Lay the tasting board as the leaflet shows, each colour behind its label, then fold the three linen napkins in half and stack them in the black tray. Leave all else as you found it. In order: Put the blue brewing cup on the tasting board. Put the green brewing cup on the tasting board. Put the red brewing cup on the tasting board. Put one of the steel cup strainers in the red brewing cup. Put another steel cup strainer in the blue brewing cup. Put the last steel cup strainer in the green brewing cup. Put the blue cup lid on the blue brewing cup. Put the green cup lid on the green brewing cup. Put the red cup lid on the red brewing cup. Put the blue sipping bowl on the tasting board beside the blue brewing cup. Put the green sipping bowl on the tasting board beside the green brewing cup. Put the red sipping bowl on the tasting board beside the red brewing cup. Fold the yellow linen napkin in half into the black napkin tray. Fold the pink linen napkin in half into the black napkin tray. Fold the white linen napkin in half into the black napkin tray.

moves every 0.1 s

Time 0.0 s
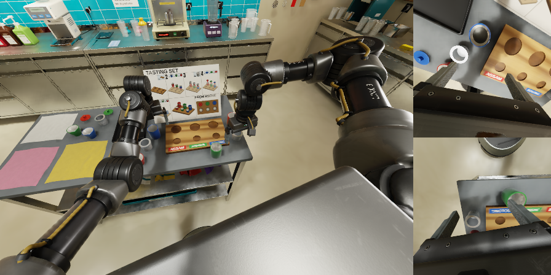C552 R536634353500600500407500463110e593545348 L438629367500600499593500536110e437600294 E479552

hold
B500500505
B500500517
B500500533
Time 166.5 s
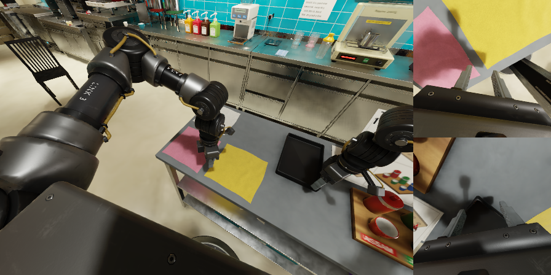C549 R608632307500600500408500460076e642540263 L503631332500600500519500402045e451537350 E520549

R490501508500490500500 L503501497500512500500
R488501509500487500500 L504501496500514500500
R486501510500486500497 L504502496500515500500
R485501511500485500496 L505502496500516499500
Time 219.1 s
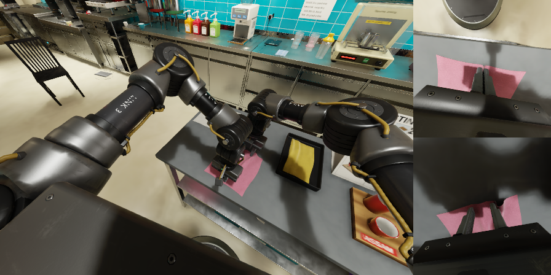C549 R550649354500600500578500438035e580557306 L519649320500600500421500562002e476544345 E520549

R500505500
R500504500
hold
R500504500500500501500
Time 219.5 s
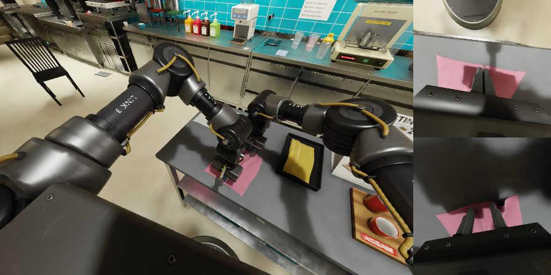C549 R550649354500600500578500438035e580557307 L519649320500600501421500562002e477544345 E520549

hold
hold
R500504500500500500497
R500504500500500500496
R500504500500500500508
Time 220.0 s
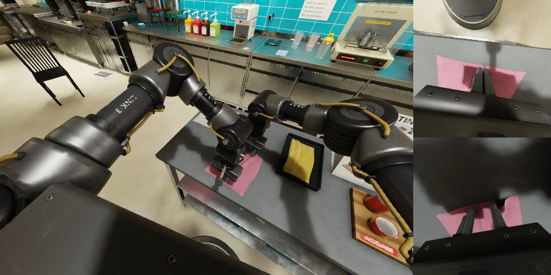C549 R550649354500600500578500438032e581557306 L519649320500600501421500562002e477544345 E520549

R500504501500500501497
hold
hold
R499504501500500500497
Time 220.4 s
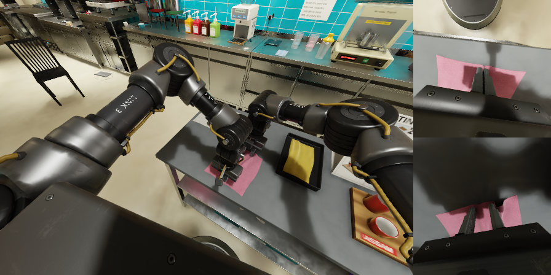C549 R550649354500600500578500438030e581557307 L519649320500600501421500562002e477544345 E520549

hold
R499504501500500501497
hold
R500504501500500501497
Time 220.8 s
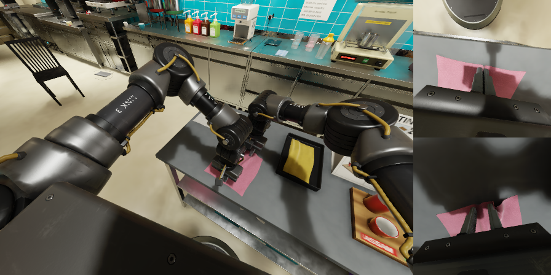C549 R550649354500600501578500438025e581557306 L519649320500600501421500562002e477544345 E520549

hold
R499504501500500500497
hold
R499504501500500501497
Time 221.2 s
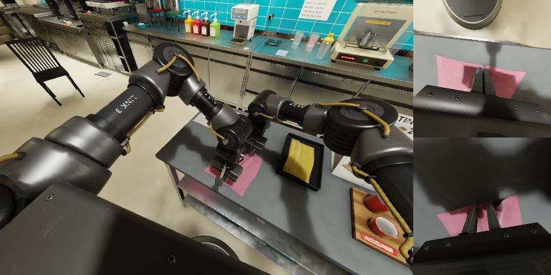C549 R550649354500600500578500438021e580557307 L519649320500600501421500562002e477544345 E520549

hold
R500504501500500500497
hold
R499504501500500501497
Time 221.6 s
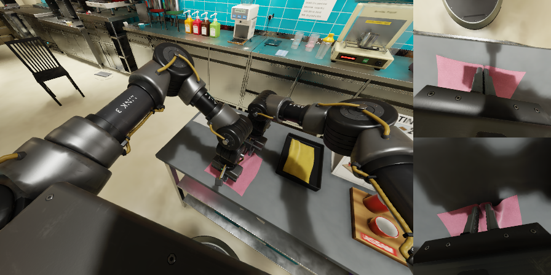C549 R550649354500600501578500437016e580557307 L519649320500600501421500562002e477544345 E520549

hold
R500504501499500500497
hold
R499504501500500501497 L499503501
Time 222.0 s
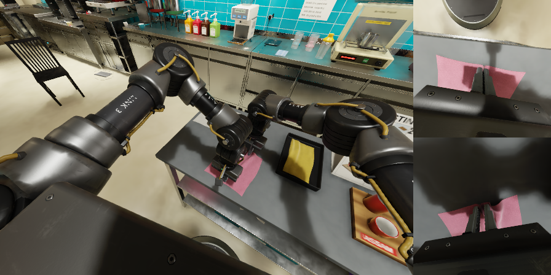C549 R550649354500600500578500437011e580557307 L519649320500600501421500562002e477544345 E520549

hold
R500504500500499500497
hold
hold
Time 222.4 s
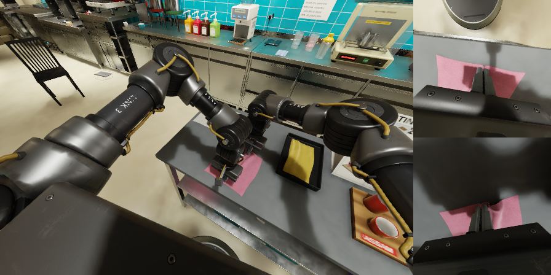C549 R550649354500600501579500438002e580557306 L519649320500600501421500562002e476544345 E520549

hold
R500504500500500500497
hold
hold
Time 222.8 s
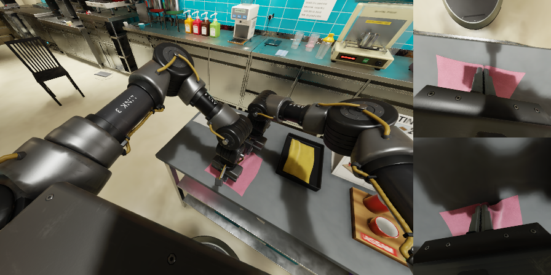C549 R550649354500600501578500438002e581557306 L519649320500600501421500562002e476544345 E520549

R500499500 L500498501
R500493500499500500500 L500492501
R500486500 L500486501
R500482499 L499482500
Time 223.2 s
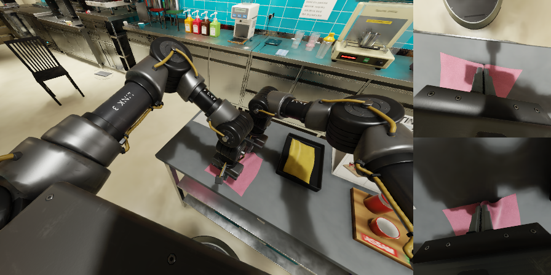C549 R550645353500600500579500438002e581555306 L519645320500600501421500562002e476541344 E520549

R500480499 L499481499
R500480500e502481500 L500480500
R500481500e501477499 L500481500
R500481500 L500481500
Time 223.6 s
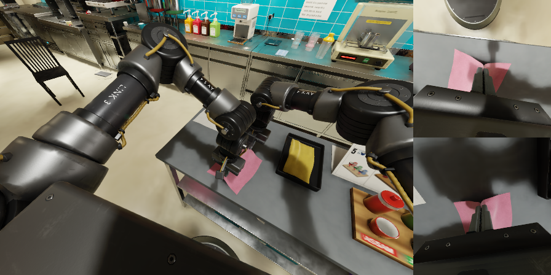C549 R550637354500600500579500438002e582547306 L519636320500600501421500562002e474534344 E520549

R499480500 L500481500
R500480501500499500500 L501480500
R501481502 L504481500500499500500
R501481504501498499500e498482498 L506482500500498499500e499484495
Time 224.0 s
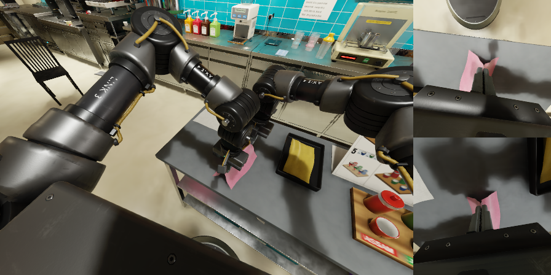C549 R550628354500600500579500439002e582541305 L520628320501600501421500561002e472527343 E520549

R501482505502496499500e497479497 L509482500501496497500
R501482507503495498500e496481497 L510482499502495496500
R502483508503496498500 L511484500502495497500
R502486508503496498500 L512486500501496497500
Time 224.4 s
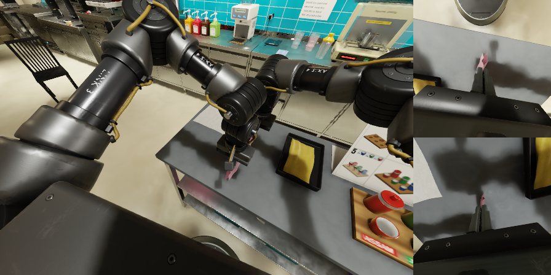C549 R551620358503600505583500444002e580533304 L525620320506600503417503555002e473521341 E520549

R502489507502496499500 L511489501501497497500
R501492504501497499500 L507492501501497498500
R500496502501498499500 L503496500500498498500
hold
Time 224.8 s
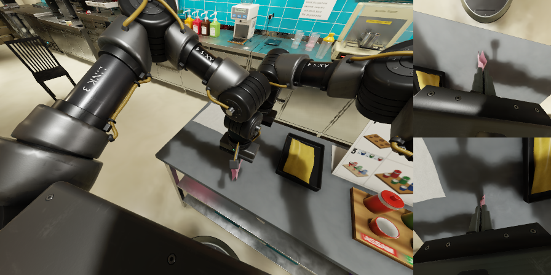C549 R551617359504600507585500448002e578530304 L527617320509600504415505552002e472519340 E520549

L500500500500500500500
R500500500
hold
hold
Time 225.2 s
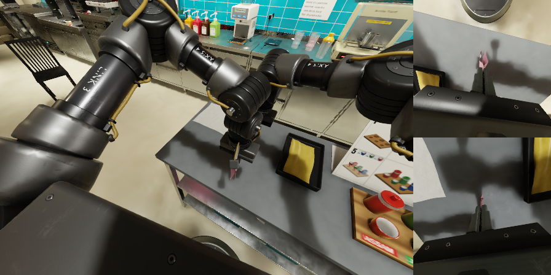C549 R551617359504600507585500448002e578530304 L527617320508600504415505552002e472519340 E520549

hold
hold
hold
R505500500 L505500501500500499500
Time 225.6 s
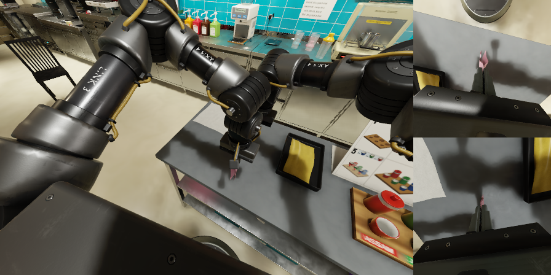C549 R551617359504600507585500448002e579530304 L527617320508600504415505552002e472519340 E520549

R510499501500500499500 L510499502500500498500
R515499503501500498500 L515499502500500496500
R519499504501500497500 L519499503499500495500
R523498504501500497500 L523499504499499495500
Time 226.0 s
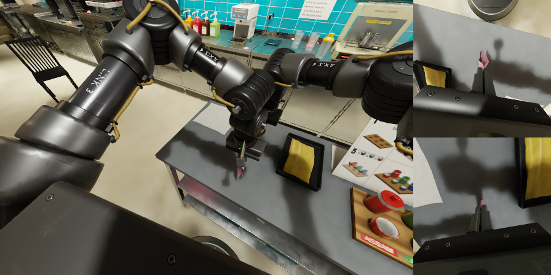C549 R559617361507599508585498448002e581530303 L535617322514599504415510552002e474521340 E520549

R527498505501500497500 L526498505499499494500
R530498506501500496500 L530498505500500493500
R532498506501500495500 L532498505500500492500
R532498506502500495500 L532498506499499492500
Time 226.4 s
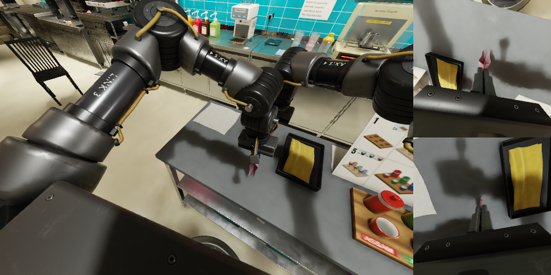C549 R572616363513599509585493448002e584529302 L548616324524597503417519552002e477524340 E520549

R532497506502500496500 L532498506499499492500e509506498
R532497506501500496500 L532498506499499492500
R533498505501499495500 L533497506499499492500
R532498506502499495500 L533497505499499492500
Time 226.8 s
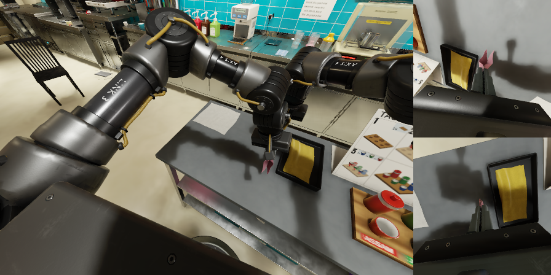C549 R585615365519598511585489448002e588529301 L561615327534594502418528550002e481527339 E520549

R532498506502500496500 L532498505500499492500
R533498504501500495500 L532499505499499492500
R532499502500499494500 L533499502498499492500
R532499499498499493500 L532499498498499492500
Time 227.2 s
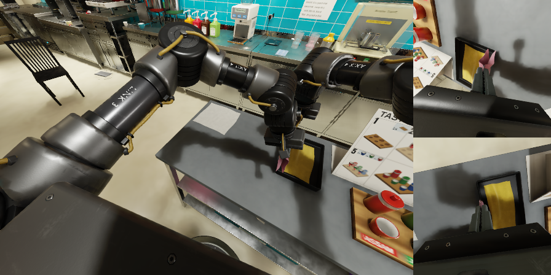C549 R601615367527595512584483449002e591530300 L577614328545589500422540548002e486532338 E520549

R532500495497500493500 L532500495498499492500
R531500493497500492500 L532500492497499492500
R532501491496500492500 L532500491496500492500
R532501491495500492500 L531500491496500492500e514511493
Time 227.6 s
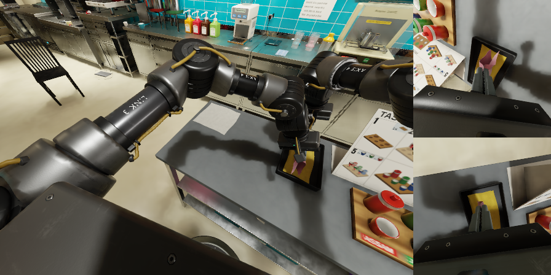C549 R615615364538592507581471450002e592532301 L591615325555583496427551545002e492539335 E520549

R532501492495500491500 L531501491496499493500e516512491
R531501491496500491500 L532501491496499493500
R531501490496500491500 L532501490496500492500
R530500488496500492500 L529501489497500492500
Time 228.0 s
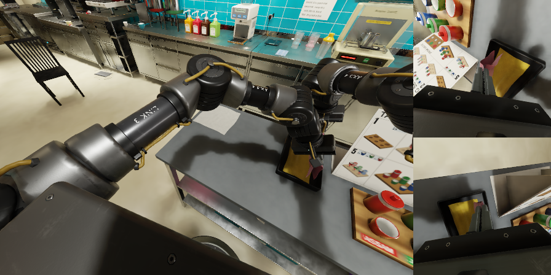C549 R627616361548588502577459452002e592535301 L603615322563578492431559542002e499545331 E520549

R526501487496499492500 L526501487497499492500
R521503488497499493500 L521502488497499493500
R515504491497500495500e507509498 L516504490497500494500
R509507494498500497500e506512500 L509507494
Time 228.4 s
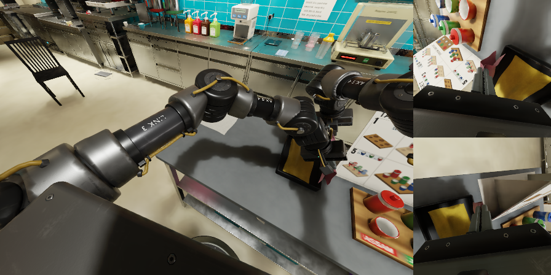C549 R637617356556583497573449455002e595537301 L614617316570570489438568539002e504552328 E520549

R504509497 L503508498
R501507499 L501507499
R500503500 L500504499
R499501500 L500502499
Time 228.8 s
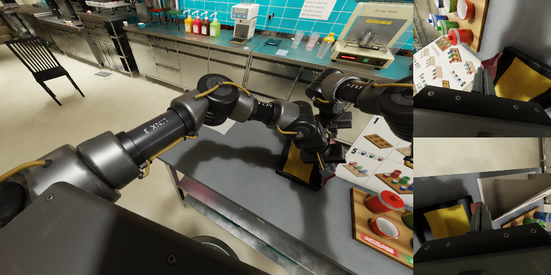C549 R638620355557582497573448455002e596540301 L614619316571570489438569538002e504554327 E520549

R499501500
hold
hold
hold
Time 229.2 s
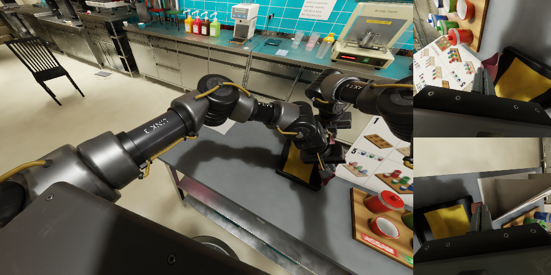C549 R638620355557582497573448455002e596540301 L614620316571570489438568538002e504555327 E520549

hold
hold
R500499499
hold
